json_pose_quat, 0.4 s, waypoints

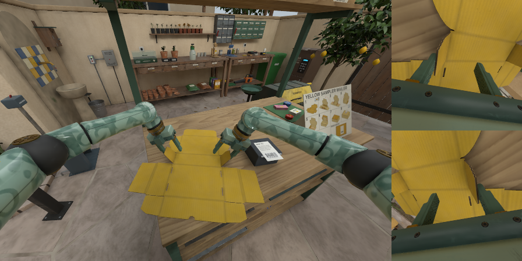R 583 -123 73, 4 40 -92, -8 -91 -40, 70. L 607 110 70, -3 -38 -92, -8 -92 39, 70. Base. Head 0 37. Camera 176 0 513, 80 0 -60, 0 -100 0
{"right": {"position": [0.583, -0.123, 0.073], "rotation": [0.205, -0.978, 0.042, -0.011], "gripper": 0.070}, "left": {"position": [0.607, 0.110, 0.070], "rotation": [0.196, 0.980, -0.040, -0.008], "gripper": 0.070}, "base": [0.000, 0.000, 0.000], "head": [0.001, 0.648]}

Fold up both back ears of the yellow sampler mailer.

{"right": {"position": [0.585, -0.086, 0.078], "rotation": [0.218, -0.975, 0.042, -0.013], "gripper": 0.035}, "left": {"position": [0.604, 0.074, 0.074], "rotation": [0.209, 0.977, -0.041, -0.008], "gripper": 0.035}}
